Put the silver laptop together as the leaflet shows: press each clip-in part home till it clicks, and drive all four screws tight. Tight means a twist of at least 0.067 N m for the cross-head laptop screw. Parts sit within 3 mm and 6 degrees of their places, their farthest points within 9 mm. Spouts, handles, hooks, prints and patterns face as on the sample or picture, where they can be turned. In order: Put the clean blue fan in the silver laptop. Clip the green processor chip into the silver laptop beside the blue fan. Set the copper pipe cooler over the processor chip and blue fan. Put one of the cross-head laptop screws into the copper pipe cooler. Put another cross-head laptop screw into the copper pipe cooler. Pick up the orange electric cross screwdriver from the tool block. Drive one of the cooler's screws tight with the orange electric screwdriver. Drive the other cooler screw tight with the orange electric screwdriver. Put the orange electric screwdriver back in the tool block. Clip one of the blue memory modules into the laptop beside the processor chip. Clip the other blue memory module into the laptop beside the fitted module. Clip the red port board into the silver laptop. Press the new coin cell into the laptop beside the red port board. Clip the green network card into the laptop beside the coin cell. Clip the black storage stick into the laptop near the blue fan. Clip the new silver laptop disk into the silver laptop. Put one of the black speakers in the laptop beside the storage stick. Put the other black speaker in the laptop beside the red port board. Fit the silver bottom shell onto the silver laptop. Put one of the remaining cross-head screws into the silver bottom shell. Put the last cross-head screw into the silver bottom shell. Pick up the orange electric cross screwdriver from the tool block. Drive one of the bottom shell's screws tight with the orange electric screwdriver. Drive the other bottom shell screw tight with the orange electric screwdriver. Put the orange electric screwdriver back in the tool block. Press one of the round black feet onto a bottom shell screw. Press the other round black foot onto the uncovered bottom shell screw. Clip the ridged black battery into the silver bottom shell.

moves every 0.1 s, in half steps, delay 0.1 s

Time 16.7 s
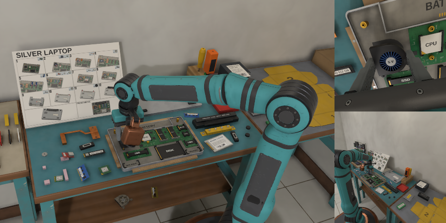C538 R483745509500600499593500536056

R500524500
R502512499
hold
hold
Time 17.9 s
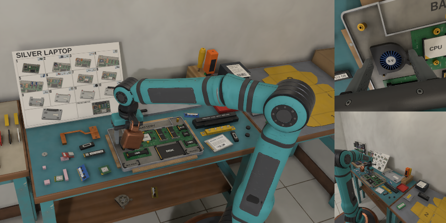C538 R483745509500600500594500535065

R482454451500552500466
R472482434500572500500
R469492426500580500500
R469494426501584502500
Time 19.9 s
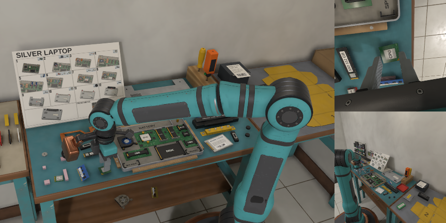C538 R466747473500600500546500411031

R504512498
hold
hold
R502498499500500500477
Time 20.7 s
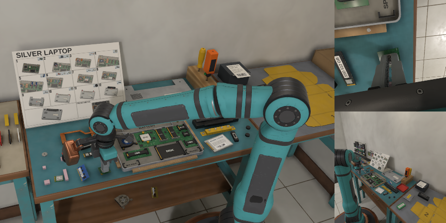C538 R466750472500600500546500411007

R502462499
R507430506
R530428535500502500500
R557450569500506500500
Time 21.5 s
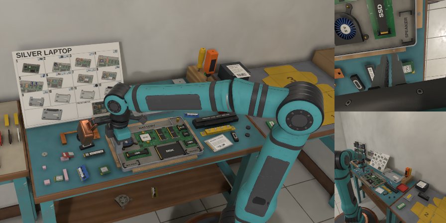C538 R480739490500600499542499409007

R588500610502508499500
R589508608502506499500
R586520607502506499500
R581530598502506499500
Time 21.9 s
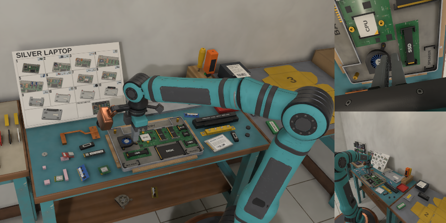C538 R493740506500600499539499408007

R557528569502506499500
R531516537
hold
hold
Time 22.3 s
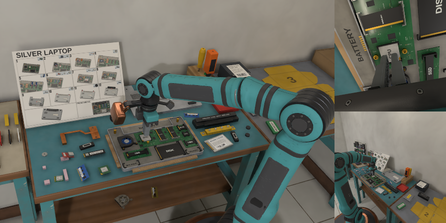C538 R502744517500600499536500407007

hold
R474484465500496500524
R449472430500494500500
R425464399500492500500
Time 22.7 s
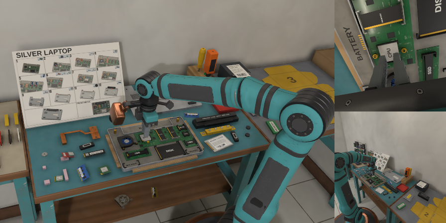C538 R498742513500600500537500407031

R417468392500492500500
R417476390500492500500
R417484390498494501500
R416494388499494503500
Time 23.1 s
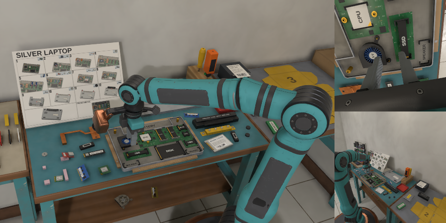C538 R484738495501600501541500409031

R416504388498492501500
R417518390498492501500
R421526396498492501500
R445524426
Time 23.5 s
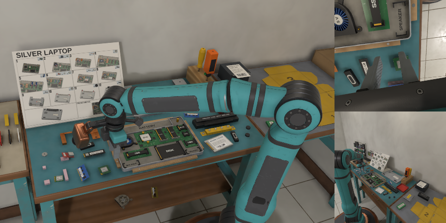C538 R470740477501600500545500411031

hold
R492502486
R499498498
hold
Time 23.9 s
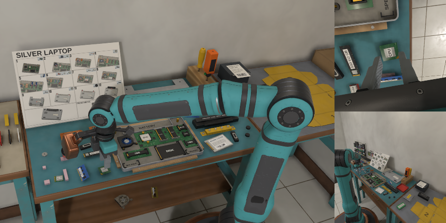C538 R467742472500600500546500411031

hold
R500516500
R497534499500502500500
R497544499
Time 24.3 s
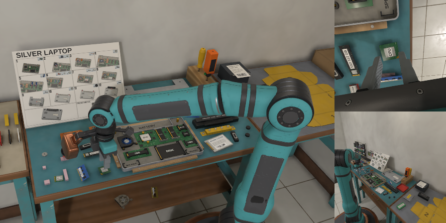C538 R466744472500600500546500411031

R499538498
R502526499
R504514498
R502506499
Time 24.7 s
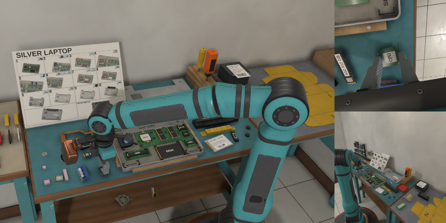C538 R466750472501600500546500411031

hold
hold
R502500499501500502477
hold
hold
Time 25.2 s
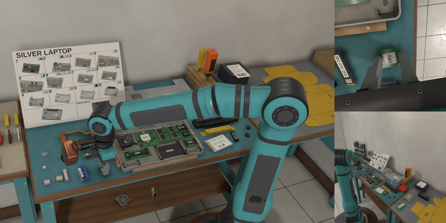C538 R466750472500600500545500411022

hold
R504480498
R504444498
R519426518500502500500
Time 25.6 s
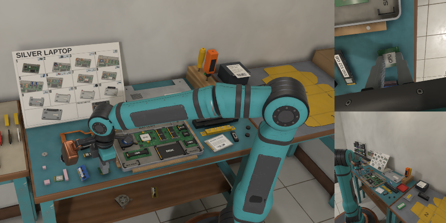C538 R466750472500600500546500411021

R544436553500504500500
R569464586500506500500
R585484603500506500500
R589492608502506499500
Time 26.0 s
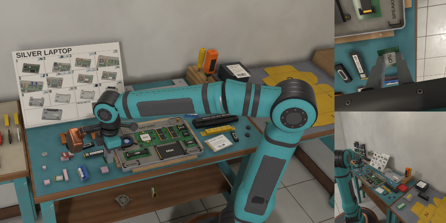C538 R473740481500600499543500410021

R590494610502506499500
R590498610502508499500
R590502610502508499500
R589514608502508499500
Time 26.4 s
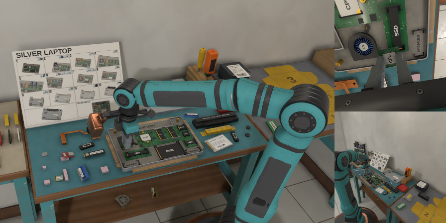C538 R485739497499600499540500409021

R586526605502506499500
R571530585
R544520553
R520508522502502499500
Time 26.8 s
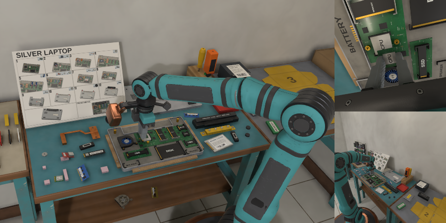C538 R499743514499600499537499407021

hold
hold
hold
R499510498
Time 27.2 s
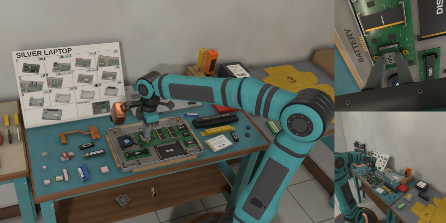C538 R502744517500600500536500407021

R499522498
R499526498
R499524498
R501526497
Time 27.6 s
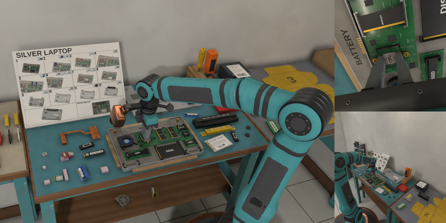C538 R501748517500600500536500407021

R502532499
R502534499
R502530499499502498500
R502514499
R502498499
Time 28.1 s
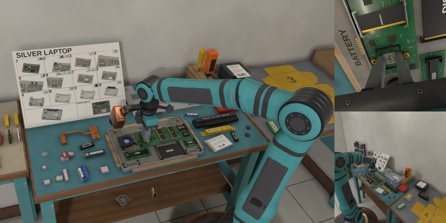C538 R501748517499600500536500407021

R502494499
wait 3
R502496499
R502498499500500500510
R502498499500500500506
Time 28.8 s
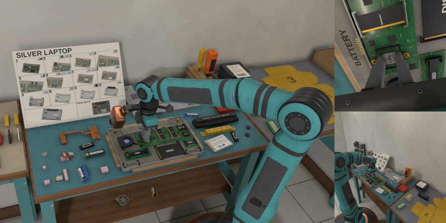C538 R501748517500600500536500407021

hold
hold
R502492499
R502462499
R496432500500496500500
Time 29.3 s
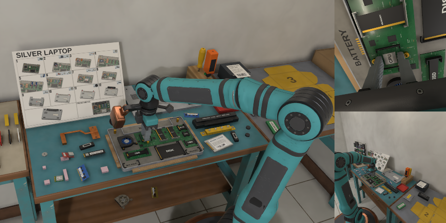C538 R501747517500600500536500407027

R468430502500472500500
R436454508500442500515
R408480513500420500500
R398492515500412500500
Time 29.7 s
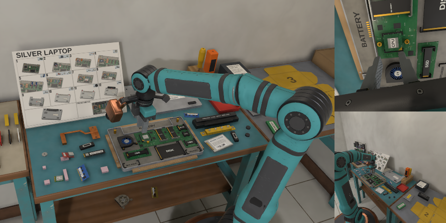C538 R495738518500600500553500415041

R395492514500410500500
R398492515500410500500
R398496515500410500500
R398500515500410500500
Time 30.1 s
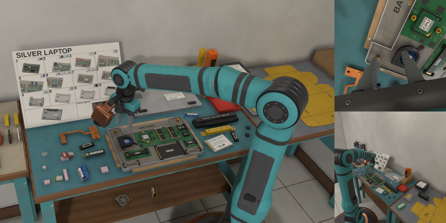C538 R475737521500600500591500459042

R397504513501410502500
R398510515501410502500
R400520514501410502500
R404526514500416500500
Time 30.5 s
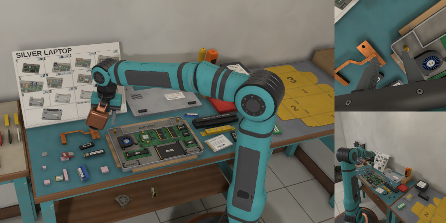C538 R458739524500600500599500510042

R432522509500440500500
hold
hold
R502496499
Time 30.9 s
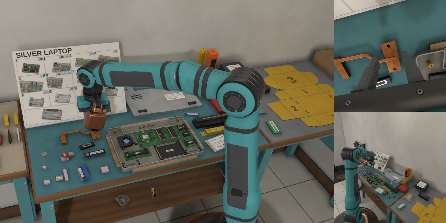C538 R449742525500600500593500536042

hold
hold
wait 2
R504496500
hold
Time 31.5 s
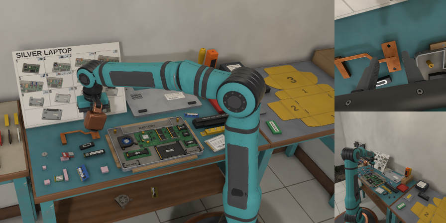C538 R449742525500600500593500536042

hold
hold
R502496499
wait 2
R502528499
R502552499
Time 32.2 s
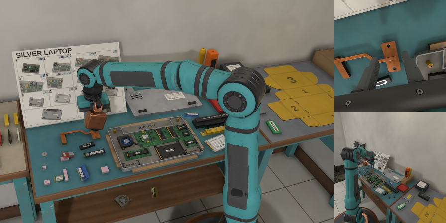C538 R449742525500600500593500536042

R502556499
R502536499
hold
hold
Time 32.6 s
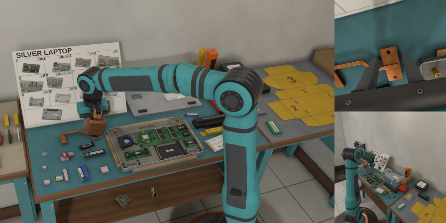C538 R449750525500600500593500536042

hold
R502498499500500500472
hold
hold
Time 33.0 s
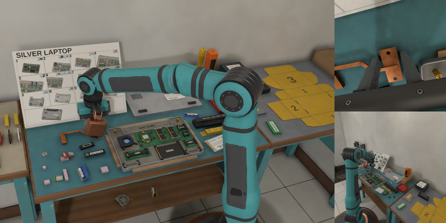C538 R449751525500600500593500536029

hold
R502492499
R502460499
R508430499
R542424495
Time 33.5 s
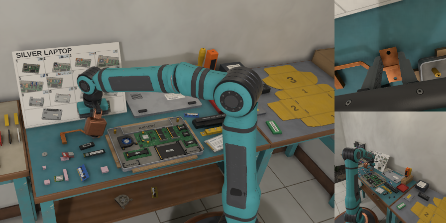C538 R449748525501600500593499536029

R582444494
R613470491
R624482491
R626488490
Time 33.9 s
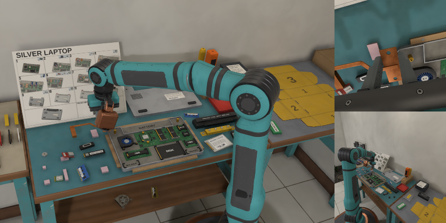C538 R464739524500600500593500536029

R625492488
R626498490
R625504488
R624516491
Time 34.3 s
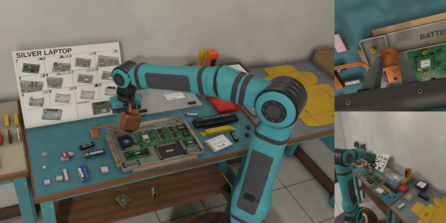C538 R482739522500600500593500536029

R615522490
R582520494
hold
hold
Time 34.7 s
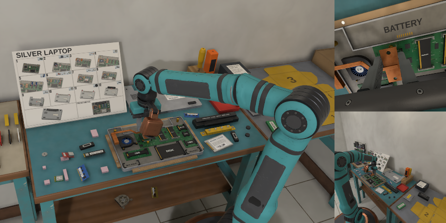C538 R500742521500600500593500536029

hold
hold
hold
R501514497
R501530497
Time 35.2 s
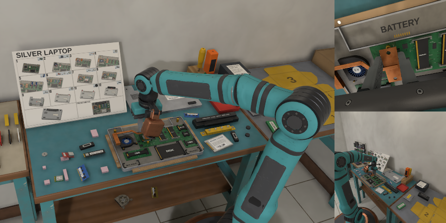C538 R500743521500600500593500536029

R501534497
R502524499
R500510500
hold
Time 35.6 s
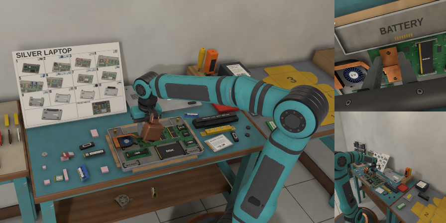C538 R500747521500600500593500536029

hold
R502500499500500500510
R502500499500500500507
hold
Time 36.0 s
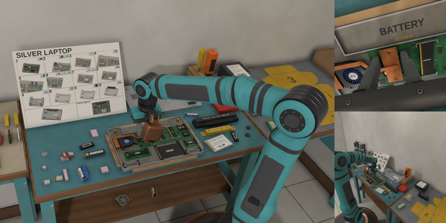C538 R500748521500600500593500536036

hold
R502492499
R502462499
R509430501501504502500
R545428509506524504500
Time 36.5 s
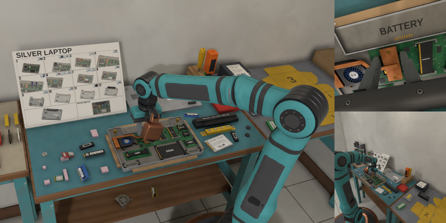C538 R500744521500600500593500536036

R588450519512548503481
R622476527519566503500
R636488529520574502500
R639492530522576500500
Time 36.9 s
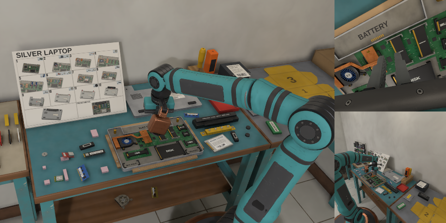C538 R517737525499600508600500505017

R641494531521576498500
R643496531521576493500
R643498531520576491500
R644504528519576490500
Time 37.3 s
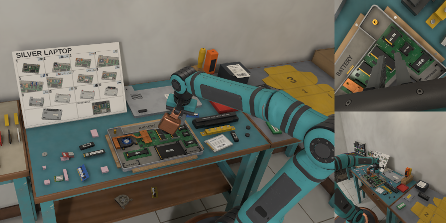C538 R537737529506598517594500467017

R644512528519576488500
R644526526516574487500
R631534523513568486500
R593530515511548489500
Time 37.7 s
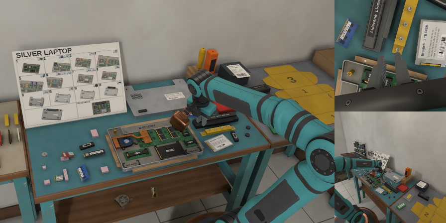C538 R564740535522595521568500427017

R549516508506526493500
R518504501
hold
hold
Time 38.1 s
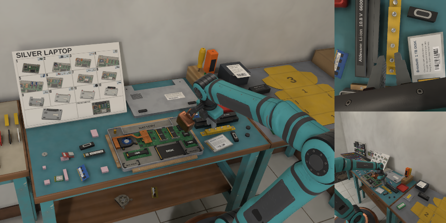C538 R570742536527594520559500419017

hold
hold
hold
R497500499
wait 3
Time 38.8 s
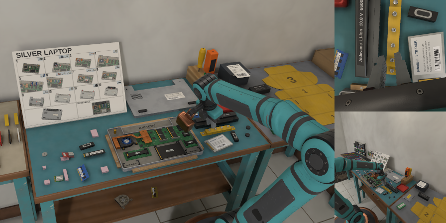C538 R570743536527594520559500419017

R501498497
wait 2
R501518497
R498536496
R498540496
R499526498
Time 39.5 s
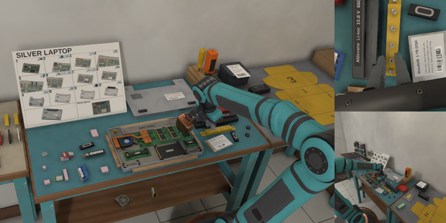C538 R570747535527594520559500419017

hold
hold
hold
R501498497500500500483
hold
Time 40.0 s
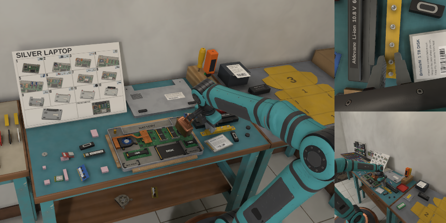C538 R570749535527594520559500419017

hold
hold
R502494499
R502468499
R494444496
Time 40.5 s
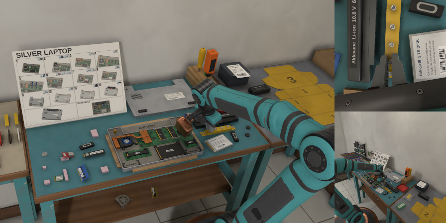C538 R570749535527594520559500419008

R457436481
R417446463
R384462451
R370470444
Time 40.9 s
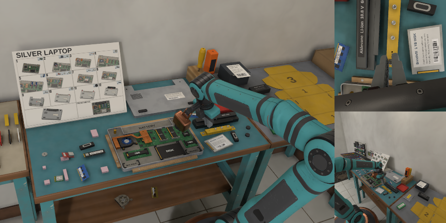C538 R564740533528594521559500419008

R365478442
R365484442
R365490442
R365496442
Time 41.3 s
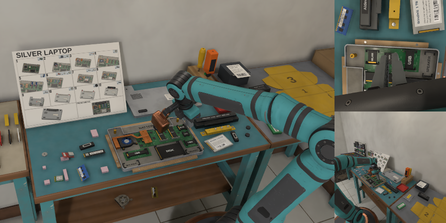C538 R542735524528594521559500419008

R365504442
R365512442
R367526443
R375534446
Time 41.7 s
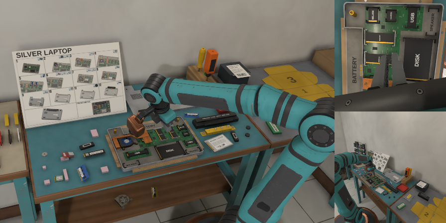C538 R517736514528594521559500419008

R412528461
R454516478
hold
hold
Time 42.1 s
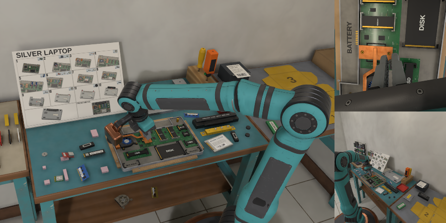C538 R503740508528594520559500419008

hold
hold
hold
R507506506
R511514511
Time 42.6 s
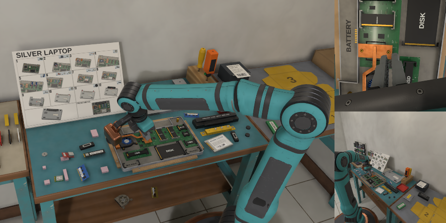C538 R503740508528594520559500419008

R515522515
R513522516
R512520512
R507514506
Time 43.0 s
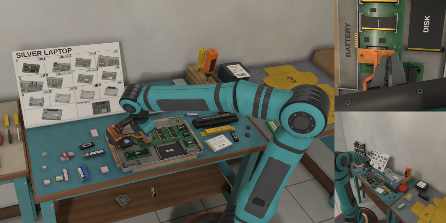C538 R505744511528594520559500419008

R503512501
R502510499
R502508499
hold
